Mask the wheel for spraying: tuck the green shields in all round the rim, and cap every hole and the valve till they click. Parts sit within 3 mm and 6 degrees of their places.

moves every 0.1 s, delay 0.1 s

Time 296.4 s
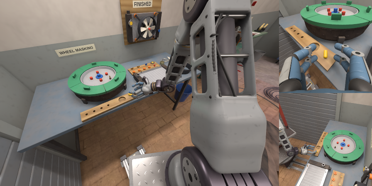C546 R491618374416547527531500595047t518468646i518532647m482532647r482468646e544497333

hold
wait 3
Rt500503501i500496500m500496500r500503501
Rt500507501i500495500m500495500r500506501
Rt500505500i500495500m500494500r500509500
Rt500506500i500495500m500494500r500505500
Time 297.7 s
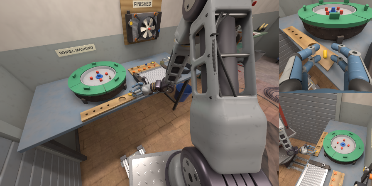C546 R491618374416547528532500595025t518480646i518521646m482520646r482481646e544497332

R493509502t500498501
R491513502500499500500
R491512502
R493510502
R494509502
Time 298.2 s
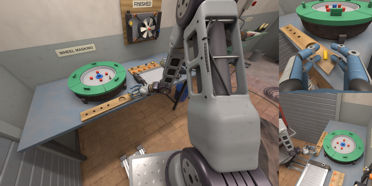C546 R487623375416547527531500595028t518478647i518522647m482522647r482478647e541502337

R495506501
R497503500
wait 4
Rm500497501r500503501
hold
hold
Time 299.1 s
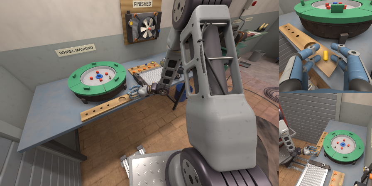C546 R485624376416547527531500595028t518478647i518522647m482521647r482479647e540503338

Rm500497501r500503501
Rm500497501r500503501
hold
Rm500496500r500504500
Rm500495499r500505499
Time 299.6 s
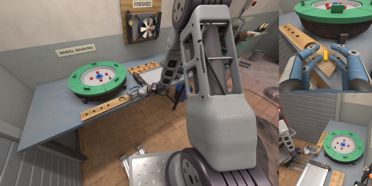C546 R485624376416547527531500595028t518478647i518522647m482517649r482483648e540503338

Rm500495499r500505499
Rm500495499r500505499
Rm500494499r500506499
Rm500495498r500506498
R501499500m500495498
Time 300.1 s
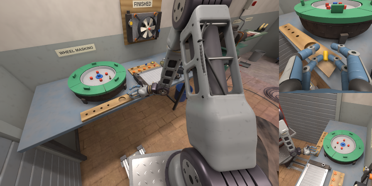C546 R485624376416547527531500595028t518478647i518522647m482514648r482486648e540503338

R504494499
R508488498
R510482497500499498500
R508478498499498496500
R499476502497496492500
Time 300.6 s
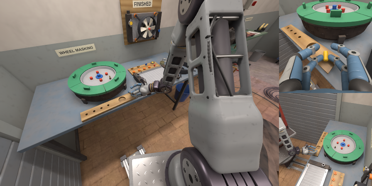C546 R489617375417549526530500595028t518478647i518522647m482514648r482487648e542496332

R490476506496494488500
R484475508496493485500
R484475509496492483500
R485476509496493484500
R486479508497494486500
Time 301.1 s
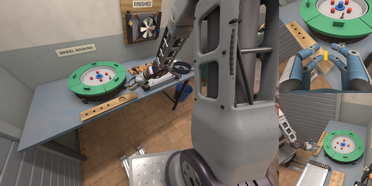C546 R483605379430571513518500598028t518478647i518522647m482514648r482487648e536484317

R488483506498495488500
R491487505499496490500
R496493503499498494500
hold
R500500500500500500500
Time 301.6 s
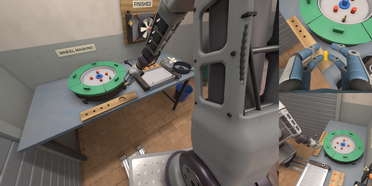C546 R479600381441580508513500599028t518478647i518522647m482514648r482487648e532482312

R500500500
R499499501
R495494502499498496500
R490488504499495490500
R484483508499493485500
R479483511499492482500
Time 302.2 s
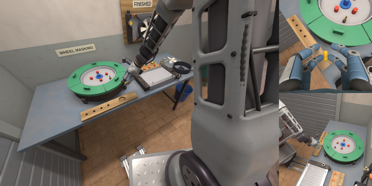C546 R477598382446584505509500600028t518478647i518522647m482514648r482487648e531481311

R472485515499490478500
R468489518500489475500
R465495521501490474500
R465500521502490475500
R465506521504490476500
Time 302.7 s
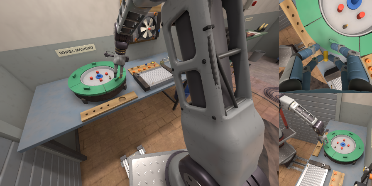C546 R464591390482598498492500600028t518478647i518522647m482514648r482487648e515489316

R465508520505490477500
R466511519505490478500
R469513518505490479500
R472513517505491481500
R476512514506492484500
